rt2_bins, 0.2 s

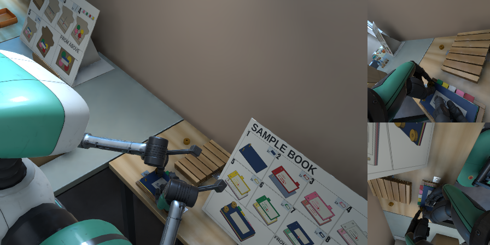R 478 55 64, 48 84 -26, -12 -23 -97, 16, tips 15 31 125, 21 63 125, 4 62 125, -12 63 121, -28 65 110. L 495 127 39, 3 3 -100, -60 -80 -4, 6, tips 15 -32 125, 15 -63 126, 6 -44 69, -9 -40 61, -21 -39 55. Base. Camera -54 -510 1000, 52 52 -68, 73 -68 4

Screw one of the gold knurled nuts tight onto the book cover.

0 128 128 128 128 128 128 205 128 128 128 128 128 128 128 128 128 128 128 128 128 128 128 127 128 128 128 128 60 255 128 128 128 128 128 128 128 128 127 128 127 127 128 128 128 128 128 128
